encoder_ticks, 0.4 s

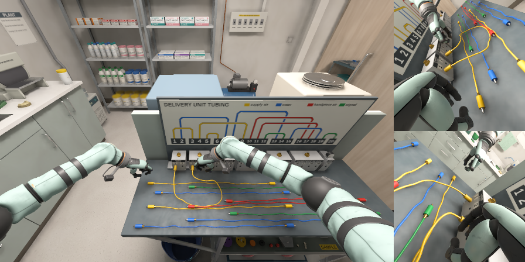R joints 52 30 -55 77 93 -64 -15, 498 -31 66, 1 0 -100, 26 97 0, 7, tips 15 26 91, 15 53 91, 5 37 62. L joints 37 55 -44 87 110 -65 -31, 474 242 65, -1 0 -100, -36 93 0, 6, tips 15 -26 90, 15 -53 92, 6 -36 62. Torso joints 361. Base. Head 0 38. Camera 95 2 642, 77 0 -64, 0 -100 0
2645,2388,1417,2925,3111,1323,1883,7,15,26,91,15,53,91,5,37,62,2469,2679,1543,3034,3296,1309,1694,6,15,-26,90,15,-53,92,6,-36,62,361,0,0,2048,2048,2480

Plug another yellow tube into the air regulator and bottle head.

2566,2531,1441,3076,2992,1378,2095,6,15,26,91,15,53,91,5,37,62,2447,2712,1525,3126,3113,1421,1955,6,15,-26,90,15,-52,92,6,-36,62,361,0,0,2048,2048,2478
